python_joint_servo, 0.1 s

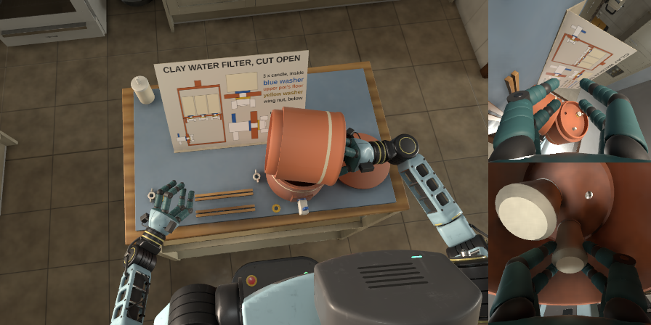R joints 5 36 -19 105 131 -69 115, 391 -63 1089, -5 99 13, -38 10 -92, 35, tips 19 -25 131, 19 26 131, -19 24 131, -19 -24 131. L joints -40 42 4 99 -10 40 -104, 397 303 923, 84 -54 -4, 34 46 82, 28, tips 19 22 131, 19 -22 131, -19 -22 131, -19 22 131. Torso joints 791. Base. Camera 116 150 1941, 32 -3 -95, -11 -99 0
right.servo_j([0.082, 0.622, -0.327, 1.825, 2.286, -1.201, 2.012])
right.gripper.move(0.035)
right.move_thumb(0.019, -0.025, 0.131)
right.move_index(0.019, 0.026, 0.131)
right.move_middle(-0.019, 0.024, 0.131)
right.move_ring(-0.019, -0.024, 0.131)
left.servo_j([-0.703, 0.735, 0.068, 1.730, -0.168, 0.693, -1.816])
left.gripper.move(0.028)
left.move_thumb(0.019, 0.022, 0.131)
left.move_index(0.019, -0.022, 0.131)
left.move_middle(-0.019, -0.022, 0.131)
left.move_ring(-0.019, 0.022, 0.131)
torso.move(0.791)
base.move(0.000, 0.000, 0.000)

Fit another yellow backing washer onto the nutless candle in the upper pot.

right.servo_j([0.084, 0.619, -0.329, 1.824, 2.286, -1.201, 2.011])
right.gripper.move(0.019)
right.move_thumb(0.018, -0.003, 0.123)
right.move_index(0.020, -0.008, 0.115)
right.move_middle(-0.018, -0.010, 0.115)
right.move_ring(-0.018, 0.009, 0.115)
left.servo_j([-0.582, 1.147, -0.066, 1.606, -0.287, 0.825, -1.584])
left.move_middle(-0.019, -0.023, 0.131)
